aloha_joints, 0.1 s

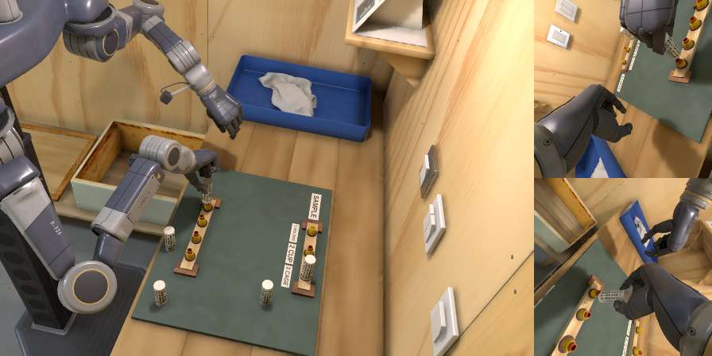R joints 24 54 -83 109 45 -64 -17, 405 72 132, 37 2 -93, 2 100 3, 9, tips 15 30 124, 15 64 125, 7 45 63, -10 42 56, -22 42 51. L joints 82 74 -96 129 47 -64 14, 415 249 164, 18 27 -95, -84 54 0, 11, tips 15 -29 124, 15 -65 125, 7 -43 74, -9 -40 66, -22 -39 60. Torso joints 651. Base. Camera 624 -722 996, -6 70 -71, 98 18 10
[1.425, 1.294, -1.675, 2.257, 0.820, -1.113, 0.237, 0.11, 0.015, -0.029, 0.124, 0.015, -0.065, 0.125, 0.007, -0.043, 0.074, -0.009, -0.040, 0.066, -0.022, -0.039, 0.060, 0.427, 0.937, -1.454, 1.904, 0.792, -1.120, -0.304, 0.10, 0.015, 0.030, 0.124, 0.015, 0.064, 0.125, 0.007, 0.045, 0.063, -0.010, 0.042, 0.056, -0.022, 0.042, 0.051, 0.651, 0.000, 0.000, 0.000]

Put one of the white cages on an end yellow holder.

[1.425, 1.294, -1.675, 2.257, 0.820, -1.113, 0.238, 0.11, 0.015, -0.029, 0.124, 0.015, -0.065, 0.125, 0.007, -0.044, 0.074, -0.009, -0.040, 0.066, -0.021, -0.040, 0.059, 0.389, 0.929, -1.456, 1.869, 0.784, -1.100, -0.313, 0.00, 0.016, 0.043, 0.120, 0.017, 0.051, 0.121, 0.007, 0.045, 0.063, -0.011, 0.042, 0.056, -0.022, 0.042, 0.051, 0.651, 0.000, 0.000, 0.000]
